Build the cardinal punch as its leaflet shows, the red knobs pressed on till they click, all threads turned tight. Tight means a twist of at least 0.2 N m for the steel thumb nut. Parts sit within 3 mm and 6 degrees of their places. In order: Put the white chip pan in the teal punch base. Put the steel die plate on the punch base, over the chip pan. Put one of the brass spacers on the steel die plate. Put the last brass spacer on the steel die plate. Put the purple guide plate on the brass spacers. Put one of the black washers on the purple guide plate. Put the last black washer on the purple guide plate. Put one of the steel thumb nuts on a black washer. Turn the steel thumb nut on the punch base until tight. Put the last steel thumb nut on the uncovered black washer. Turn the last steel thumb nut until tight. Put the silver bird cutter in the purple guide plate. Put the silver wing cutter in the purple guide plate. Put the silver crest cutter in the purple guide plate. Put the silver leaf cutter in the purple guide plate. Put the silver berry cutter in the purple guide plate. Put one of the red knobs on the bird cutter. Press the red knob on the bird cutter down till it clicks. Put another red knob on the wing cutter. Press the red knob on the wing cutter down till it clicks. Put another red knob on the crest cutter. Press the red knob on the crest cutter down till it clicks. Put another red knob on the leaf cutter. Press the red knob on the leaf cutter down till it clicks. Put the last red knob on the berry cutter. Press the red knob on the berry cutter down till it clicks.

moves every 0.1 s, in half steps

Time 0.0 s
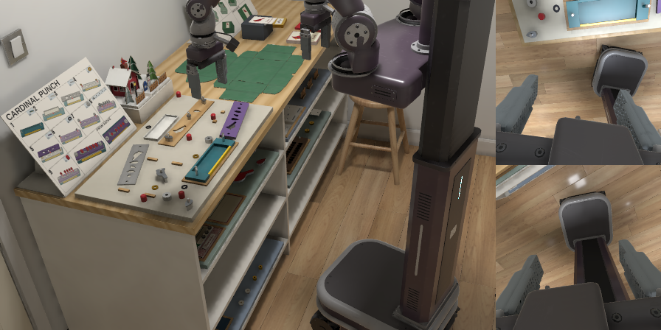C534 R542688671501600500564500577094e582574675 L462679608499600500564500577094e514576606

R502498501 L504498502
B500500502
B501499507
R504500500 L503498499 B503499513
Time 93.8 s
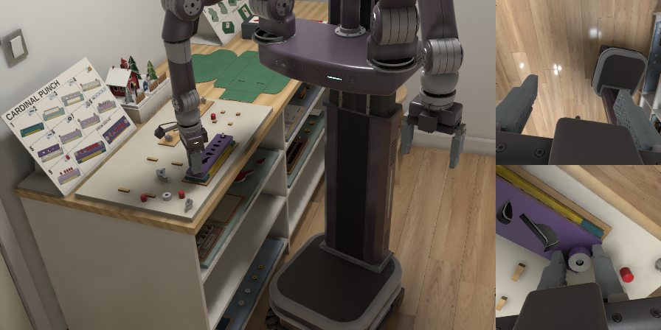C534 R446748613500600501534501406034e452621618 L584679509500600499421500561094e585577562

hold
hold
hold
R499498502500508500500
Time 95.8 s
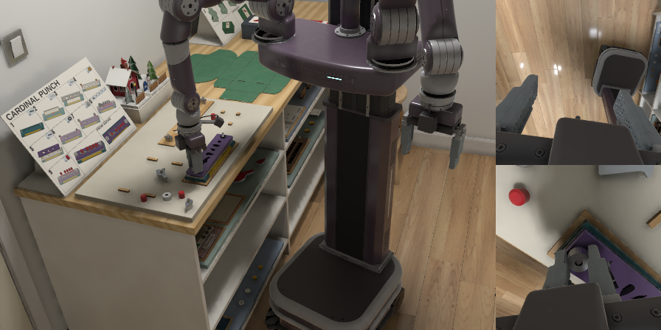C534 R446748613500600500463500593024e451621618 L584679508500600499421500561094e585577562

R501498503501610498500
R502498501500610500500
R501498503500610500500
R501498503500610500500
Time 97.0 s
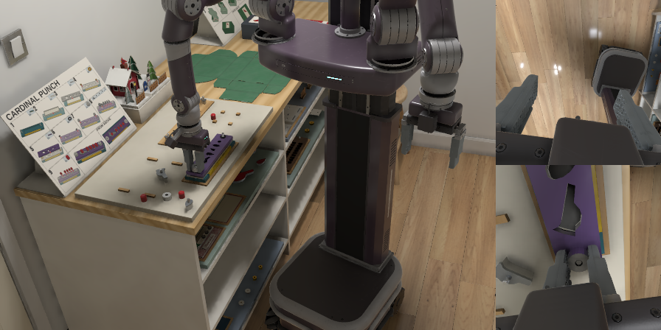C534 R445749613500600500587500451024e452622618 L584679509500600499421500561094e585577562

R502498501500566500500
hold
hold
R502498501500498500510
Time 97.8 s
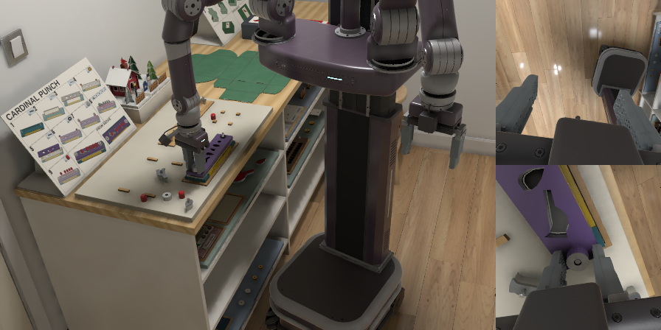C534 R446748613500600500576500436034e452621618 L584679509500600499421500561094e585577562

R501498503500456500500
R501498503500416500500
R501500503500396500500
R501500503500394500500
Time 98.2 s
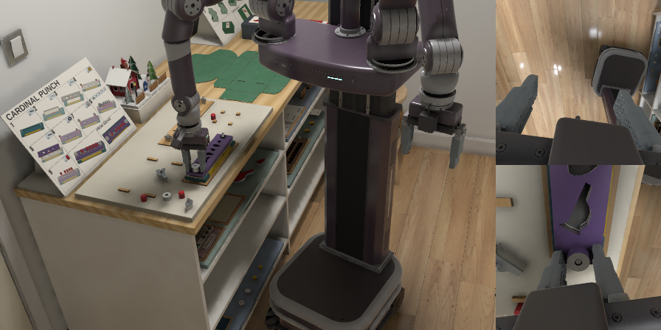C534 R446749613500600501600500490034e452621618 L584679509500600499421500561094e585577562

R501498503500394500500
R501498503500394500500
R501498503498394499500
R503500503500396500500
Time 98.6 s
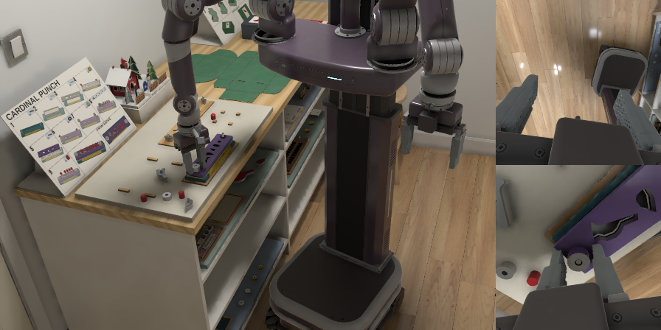C534 R445748613500600500577500564034e452621619 L584679509500600499421500561094e585577562

R501498503500396500500
R501500503500396500500
R501500503500394500500
R501498503500394500500
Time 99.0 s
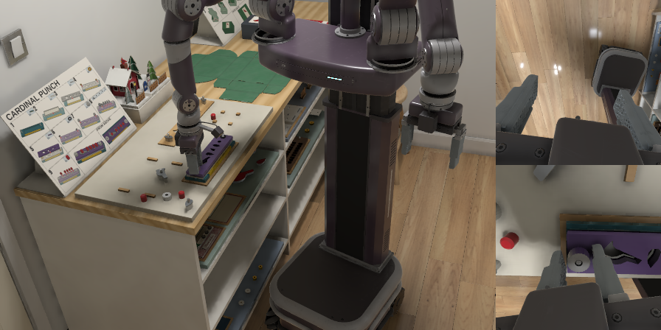C534 R446749613500600500509500600034e452622618 L584679509500600499421500561094e585577562

R501498503500400500500
R501498503500404500500
R501500503500402500500
R501500503500402500500
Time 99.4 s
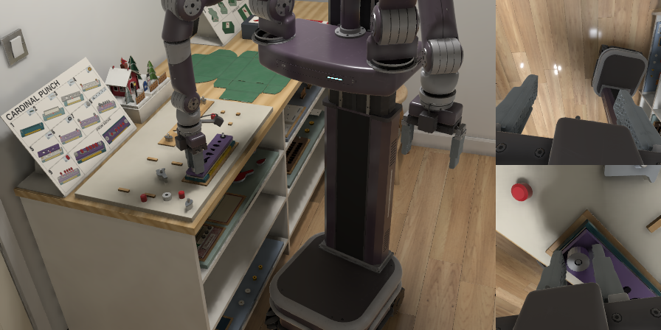C534 R446749613500600500439500580034e452621618 L584679509500600499421500561094e585577562

R499498502500430500500
R499498502500470500500
hold
R502498501500502500466
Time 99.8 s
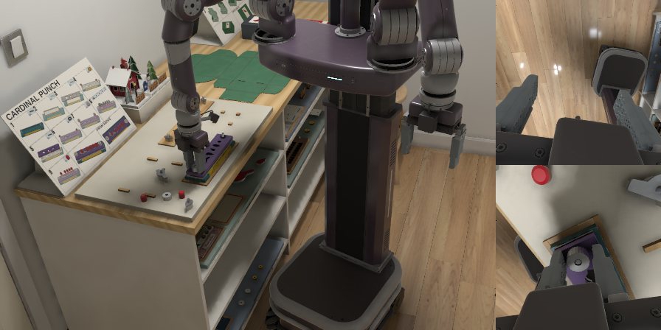C534 R446749613501600500423500564032e452621618 L584679509500600499421500561094e585577562

hold
R499498502
hold
R499498502500504500500
R499498502500536500500
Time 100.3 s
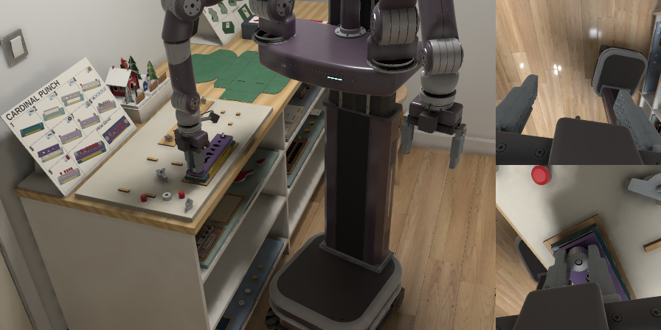C534 R446749613501600500424500565024e452621618 L584679509500600499421500561094e585577562

R499498502500578500500
R499498502500602500500
R499498502500610500500
R499498502500612500500
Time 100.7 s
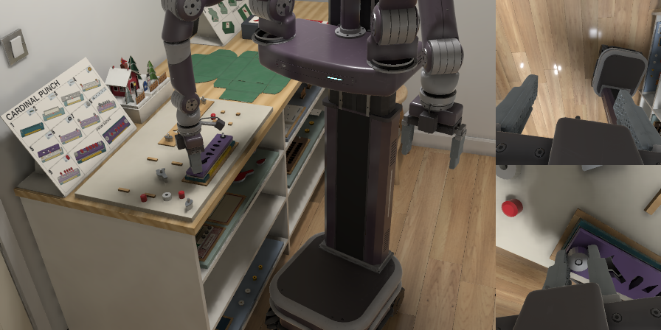C534 R446749613501600501480499598024e452622618 L584679509500600499421500561094e585577562

R499498502500612500500
R499498502500610500500
R501498503500610500500
R501498503500610500500
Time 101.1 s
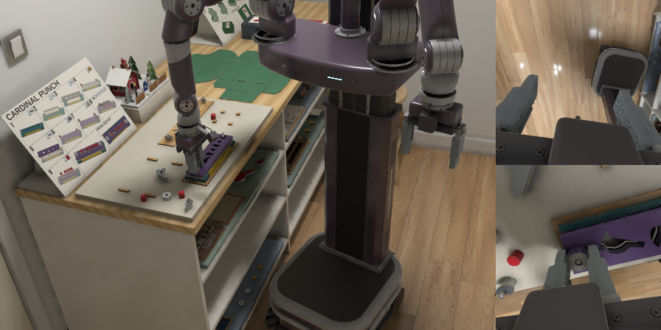C534 R446749613501600500556499583024e452622619 L584679509500600499421500561094e585577562

R501498503500610500500
R501498503502592501500
R501498503502568501500
R501498503500558500500
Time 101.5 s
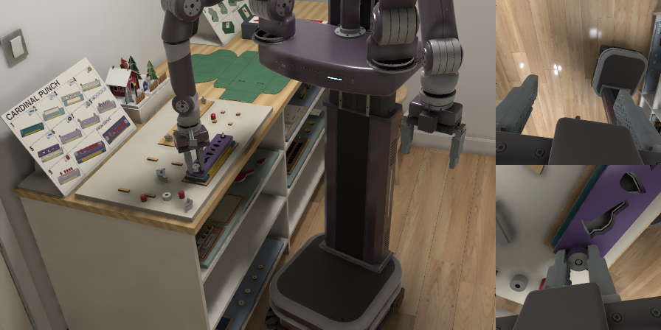C534 R446749613501600501596499530024e452622618 L584679509500600499421500561094e585577562

R501498503500554500500
R501498503500554500500
R501498503500552500500
R501498503500536500500
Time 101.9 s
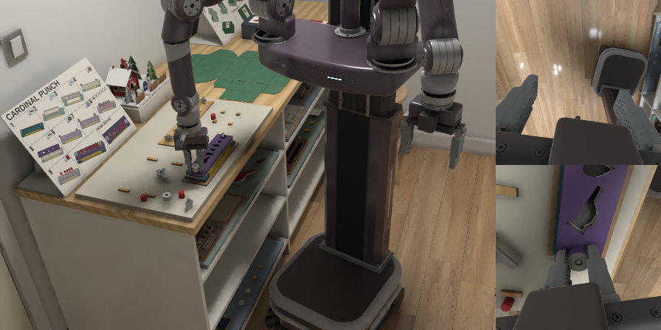C534 R445749613501600500600499491024e452622618 L584679509500600499421500561094e585577562

R501498503500516500500
hold
hold
R503498503500502500511
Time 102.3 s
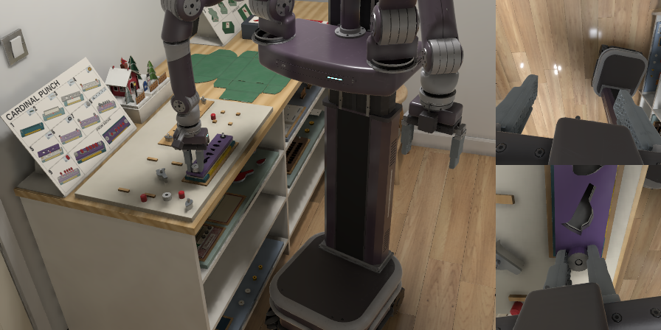C534 R445749613501600501599499485024e452621618 L584679509500600499421500561094e585577562

hold
hold
R502500501
R502498501500486500500
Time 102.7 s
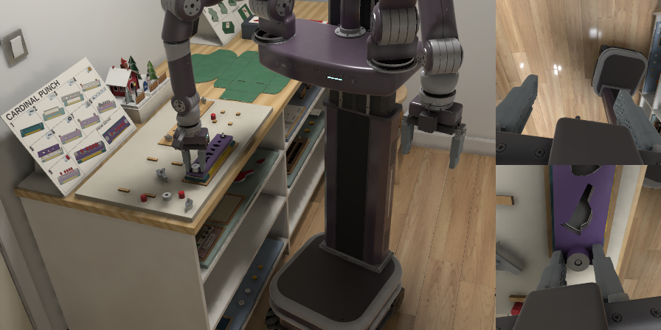C534 R446749613501600501599499485035e452621618 L584679509500600499421500561094e585577562

R501492503500450500500
R501488503500418500500
R499488502498404499500
R503488503498402499500
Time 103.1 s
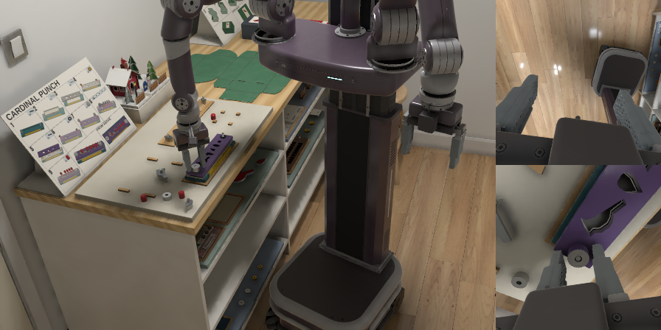C534 R445746613501600500590499543035e452620618 L584679509500600499421500561094e585577562

R501488503500404500500
R501488503500404500500
R501488503500406500500
R501486503500404500500
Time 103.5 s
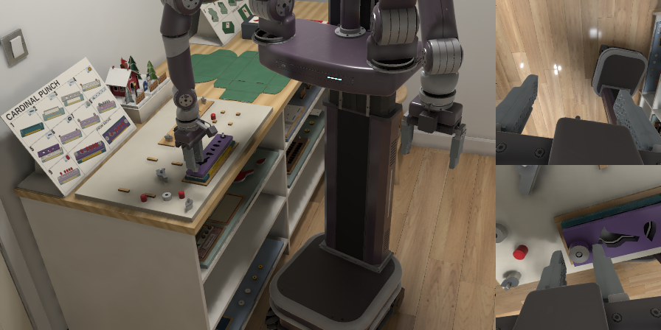C534 R445744613501600501540499592035e452617618 L584679509500600499421500561094e585577562

R503488503500404500500e508490506 Le500498500
R503488503500404500500e513492510 Le501498498
R501488503500404500500e511492509 Le499498497
R496488498500424500500
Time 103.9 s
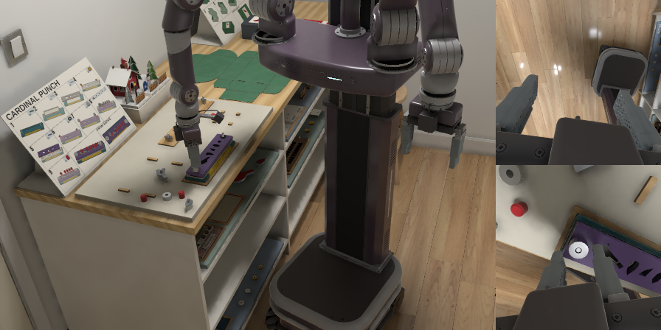C534 R446742613501600501471500596035e453615620 L584679509500600499421500561094e585577562

R486494487500478500500
R472500470500528500505
R459502455500562500500
R448502444500580500505
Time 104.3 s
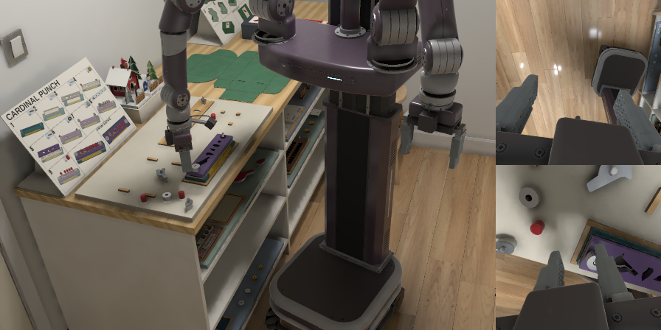C534 R439742605501600501494499600044e453616618 L584679509500600499421500561094e585577562

R442502439500588500500
R442508439500588500500
R449518447499578502500
R463526459499558502500
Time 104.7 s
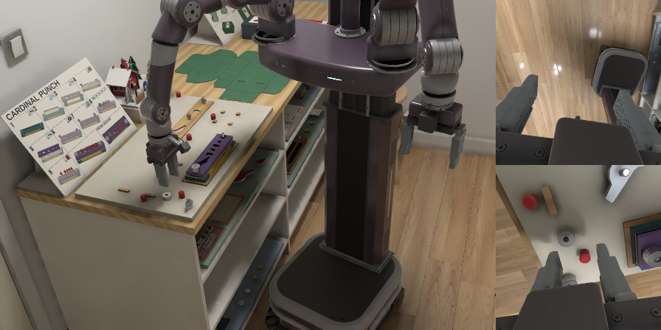C534 R427745593501600501551498586044e451624614 L584679509500600499421500561094e585577562

R481530478497532501500
R493528492497512501503
hold
R501502503
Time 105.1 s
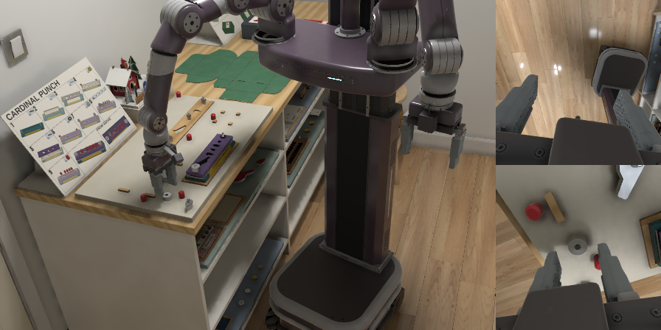C534 R425749591501600500559499581047e450631613 L584679509500600499421500561094e585577562

hold
hold
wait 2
R498518504500500500489
R496536505
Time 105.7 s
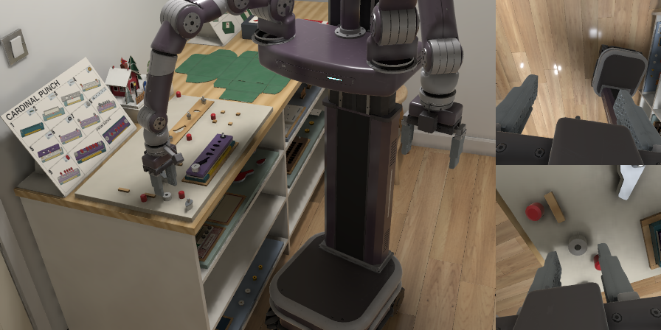C534 R425751591501600500559499581042e450632613 L584679509500600499421500561094e585577562

R497538503
R497528501
R500516500
hold
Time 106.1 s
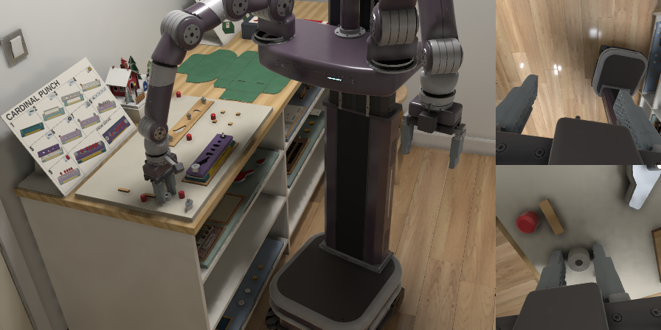C534 R425758591501600501559499581036e450639613 L584679509500600499421500561094e585577562

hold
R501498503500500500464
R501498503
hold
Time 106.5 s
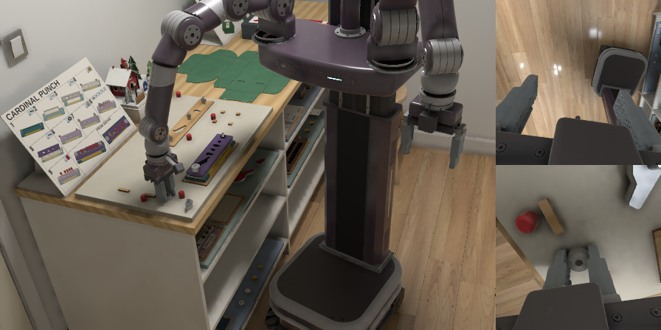C534 R425758591501600501559499581024e450639613 L584679509500600499421500561094e585577562

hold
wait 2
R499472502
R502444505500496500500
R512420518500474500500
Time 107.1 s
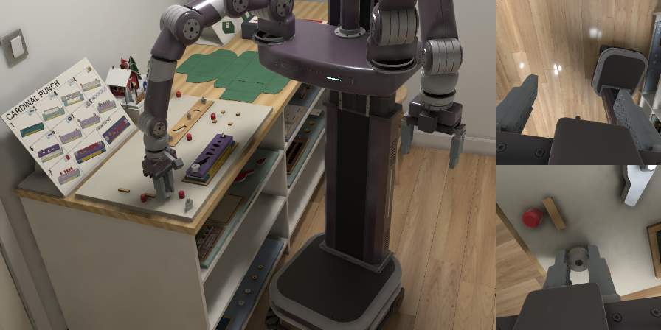C534 R425752591501600500558499582025e450633613 L584679509500600499421500561094e585577562

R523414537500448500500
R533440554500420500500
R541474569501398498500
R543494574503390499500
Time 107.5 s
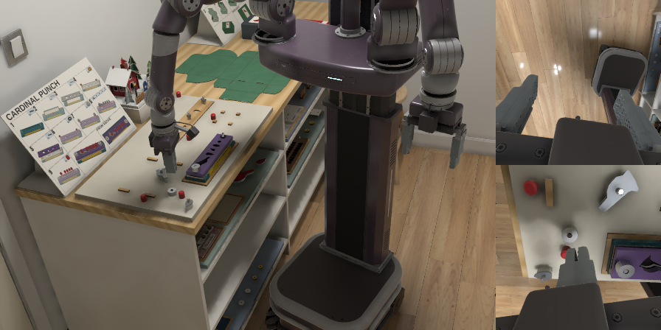C534 R431740601500600499507501600000e452617618 L585679509500600499421500561094e585577562

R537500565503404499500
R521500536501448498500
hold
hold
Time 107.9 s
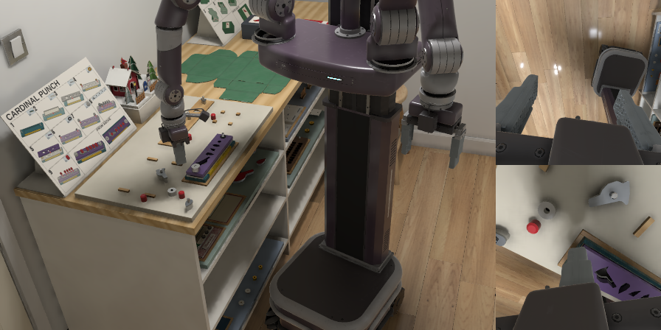C534 R436740609501600500464500593000e451615621 L584679509500600499421500561094e585577562

R499500497500504500518
R490502483500518500500
R477506463500538500540
R467518446500556500526
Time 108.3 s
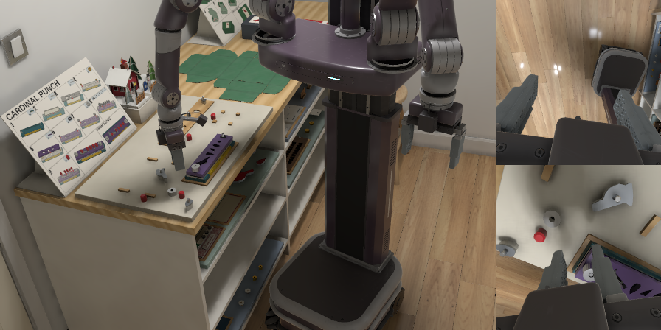C534 R433741605501600500477500597040e451617620 L584679509500600499421500561094e585577562

R463530440499562502506
R475536458499544502500
R490534483499518502500
R497522497497506501500
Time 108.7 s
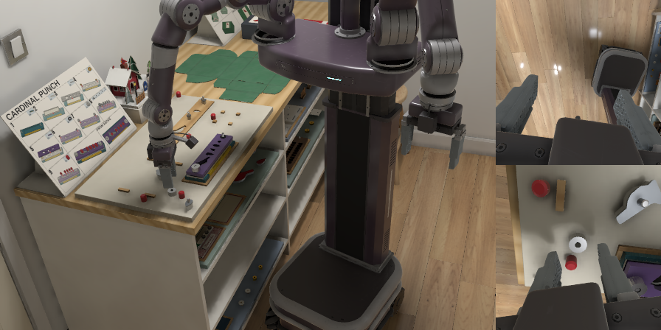C534 R428748596500600501508499600046e451627615 L584679508500600499421500561094e585577562

hold
hold
hold
R501518503500498500490
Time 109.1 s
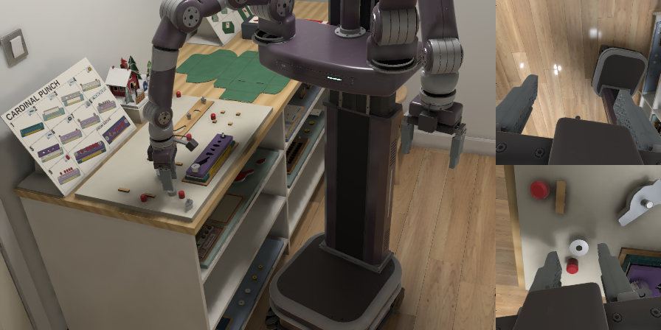C534 R428749596500600500509500600046e450628615 L584679509500600499421500561094e585577562

R502536505
R502540505500500500500
R501532503
R500516500
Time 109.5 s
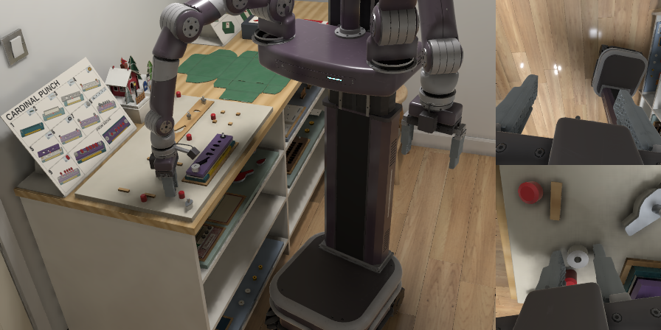C534 R428757596500600500509500600036e449635615 L584679509500600499421500561094e585577562

hold
hold
R501498503500500500464
hold
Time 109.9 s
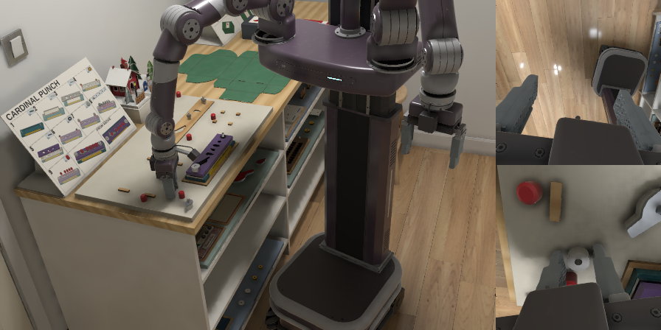C534 R428757596500600500509500600024e449636615 L584679509500600499421500561094e585577562

hold
hold
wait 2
R499474502
R503446503500496500500
